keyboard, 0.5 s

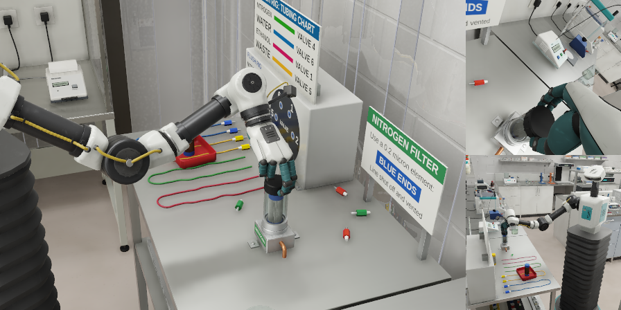R 99 703 1075, 1 100 0, 49 0 -87, 46, tips 13 16 124, 25 77 125, 6 77 125, -10 43 56, -22 42 51. Base. Camera 865, 0 51 86, 100 0 0

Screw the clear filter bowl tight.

> d1 e24 x16 thumb 2 0 0
